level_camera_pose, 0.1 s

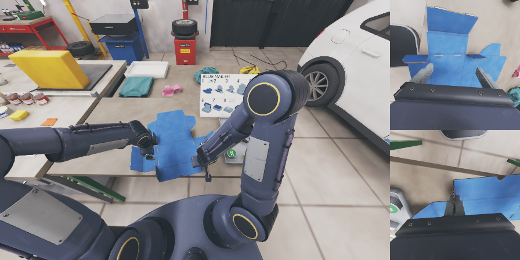R 34 665 305, -7 96 26, -97 0 -24, 2. L -221 569 347, -8 95 32, -22 -33 92, 106. Base. Camera 1588, 0 78 63, 100 0 0
R508666326493596526403500476002 L445642337492595532478467592106 B500500500

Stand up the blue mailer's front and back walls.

R508666327495598520403500476000
